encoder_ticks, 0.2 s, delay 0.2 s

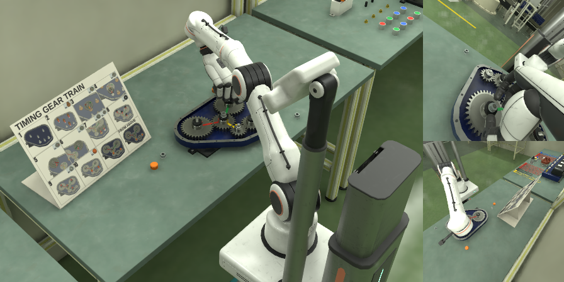R joints 24 49 51 -76 152 95, 571 -295 63, 0 0 -100, -100 8 0, 22, tips 24 36 155, 24 97 156, 9 63 101, -14 57 90, -31 56 81. Torso joints 370. Base. Camera -486 934 1322, 50 -54 -67, -73 -68 0
2319,2608,2632,1182,3779,3134,22,24,36,155,24,97,156,9,63,101,-14,57,90,-31,56,81,370,0,0,2048

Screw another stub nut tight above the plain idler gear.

2319,2607,2628,1169,3792,3119,22,24,37,156,24,96,156,9,62,105,-14,58,93,-30,56,84,370,0,0,2048
